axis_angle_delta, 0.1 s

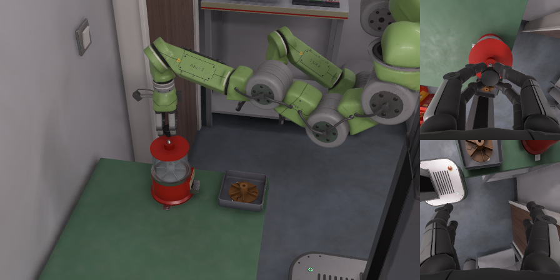R 393 -172 193, 18 14 -97, 98 -14 16, 126, tips 18 -74 147, 18 74 147, -18 74 147, -18 -74 147. L 647 46 257, -2 0 -100, 17 -99 -1, 10, tips 19 13 146, 18 -14 146, -18 -14 146, -18 14 146. Base. Camera 289 1171 1212, 15 -75 -65, -98 -19 -1

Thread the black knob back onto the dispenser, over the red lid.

right position: 0.0 0.0 0.0
left position: 0.3 -0.1 -1.3; rotation: -0.36 -0.93 -0.07 0.8; gripper: 0.1; thumb: -0.1 -1.2 -0.5; index: 0.0 1.7 -0.8; middle: 0.0 1.8 -0.8; ring: 0.0 -1.8 -0.8
base: 0.0 0.0 0.0
